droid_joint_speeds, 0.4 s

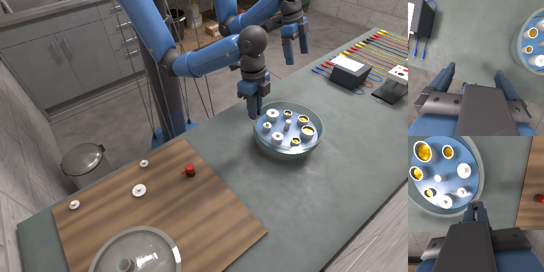R joints -13 21 102 -3 -114 12, 559 -117 150, 17 -1 -98, -1 -100 1, 11. L joints -1 8 126 -1 -111 1, 508 209 184, 39 0 -92, 0 -100 0, 94. Torso joints 747. Base. Camera 850 -601 663, -49 44 -75, 71 70 -5

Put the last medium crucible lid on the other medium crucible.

[-0.29, 0.54, -0.74, -0.05, 0.18, 0.28, 0.91, 0.00, 0.00, 0.00, 0.00, 0.00, 0.00, 0.00, 0.000, 0.000, 0.000, 0.000]
